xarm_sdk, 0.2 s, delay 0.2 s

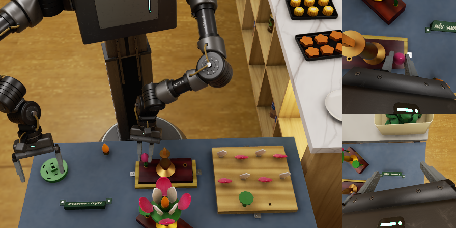R 568 -380 260, 50 0 -87, 0 -100 0, 110. L 470 -42 62, 53 -22 -82, -40 -92 -1, 28. Base. Camera 1326 -139 1382, -61 14 -78, 25 97 -2
right.set_servo_cartesian([568.4, -380.3, 260.1, -179.9, -29.8, 0.0])
right.set_gripper_position(850)
left.set_servo_cartesian([470.0, -42.4, 61.8, -179.6, -35.2, -23.5])
left.set_gripper_position(217)
base.move(0.0, 0.0, 0.0)

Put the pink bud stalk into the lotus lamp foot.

right.set_servo_cartesian([568.9, -380.7, 259.6, -180.0, -29.8, 0.0])
left.set_servo_cartesian([469.3, -42.6, 48.7, -179.8, -35.0, -23.5])
left.set_gripper_position(171)
base.move(-0.2, 0.0, 0.0)
